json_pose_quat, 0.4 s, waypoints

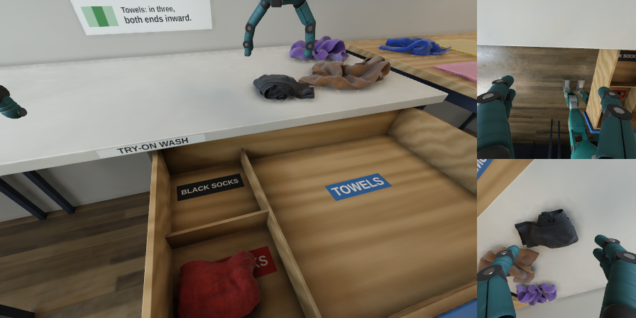R 639 -228 932, 21 -12 -97, 49 87 0, 117, tips 0 -68 146, 12 67 147, -12 67 147. L 449 261 941, 0 1 -100, 0 -100 -1, 126, tips 0 75 145, 12 -74 147, -12 -74 147. Base. Head -14 43. Camera 188 -21 1046, 71 -18 -68, -25 -97 0
{"right": {"position": [0.639, -0.228, 0.932], "rotation": [0.118, 0.250, 0.961, -0.033], "gripper": 0.117, "thumb": [0.000, -0.068, 0.146], "index": [0.012, 0.067, 0.147], "middle": [-0.012, 0.067, 0.147]}, "left": {"position": [0.449, 0.261, 0.941], "rotation": [0.003, -1.000, 0.000, 0.000], "gripper": 0.126, "thumb": [0.000, 0.075, 0.145], "index": [0.012, -0.074, 0.147], "middle": [-0.012, -0.074, 0.147]}, "base": [0.000, 0.000, 0.000], "head": [-0.251, 0.752]}

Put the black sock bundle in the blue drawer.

{"right": {"position": [0.644, -0.228, 0.932], "rotation": [0.121, 0.253, 0.959, -0.032], "gripper": 0.118, "index": [0.012, 0.066, 0.146], "middle": [-0.012, 0.067, 0.146]}, "left": {"position": [0.449, 0.263, 0.941], "rotation": [0.004, -1.000, 0.000, 0.000], "thumb": [0.000, 0.076, 0.145], "middle": [-0.012, -0.074, 0.146]}}
